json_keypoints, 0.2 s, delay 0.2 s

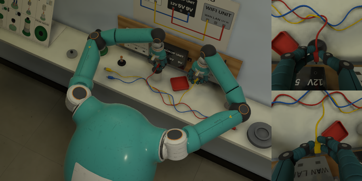R 530 -161 110, 1 12 -99, 1 99 12, 7, tips 0 -13 145, 12 9 146, -12 14 146. L 531 53 104, 5 -2 -100, 6 100 -2, 5, tips 0 11 145, 12 -10 146, -12 -12 147. Base. Camera -583 -409 1567, 51 27 -81, 47 -88 0
{"right": {"points": [529.7, -175.3, 229.6, 530.2, -174.6, 108.8, 530.6, -147.7, 112.0], "thumb": [0.0, -12.7, 144.6], "index": [11.5, 8.7, 146.2], "middle": [-11.5, 14.4, 146.5]}, "left": {"points": [525.3, 55.7, 224.2, 531.7, 66.0, 104.2, 530.1, 40.9, 104.6], "thumb": [0.0, 11.0, 144.8], "index": [11.5, -10.2, 145.7], "middle": [-11.5, -12.2, 146.8]}, "base": [0.0, 0.0, 0.000]}

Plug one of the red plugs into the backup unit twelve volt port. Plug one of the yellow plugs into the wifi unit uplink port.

{"right": {"points": [551.4, -174.8, 229.0, 551.4, -172.0, 108.6, 551.5, -152.1, 110.7], "thumb": [0.0, 10.1, 132.5], "index": [11.5, -9.1, 137.4], "middle": [-11.5, -4.5, 138.5]}, "left": {"points": [547.9, 54.7, 229.0, 553.7, 61.0, 108.9, 552.5, 41.1, 109.5], "thumb": [0.0, -11.0, 132.9], "index": [11.5, 6.6, 138.0], "middle": [-11.5, 8.0, 137.7]}}
